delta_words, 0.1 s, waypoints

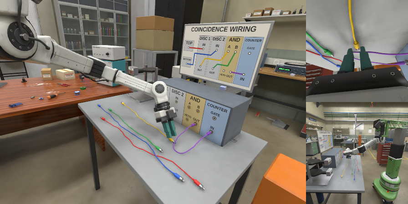R 109 420 613, 32 85 -42, 80 0 60, 20. Base. Camera 457, 2 39 92, 100 -5 0

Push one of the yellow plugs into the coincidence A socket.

R right 2 down 11 near 2 ccw 2 B500500500
